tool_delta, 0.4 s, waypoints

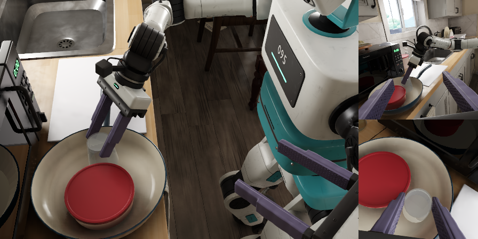R -175 652 515, -45 83 -33, -59 0 81, 55. L 140 476 328, -69 15 71, 72 -1 70, 100. Camera 1641, 1 74 67, 100 -1 0

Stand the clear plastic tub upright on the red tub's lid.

R533507443512502516496 L496459538499500467500
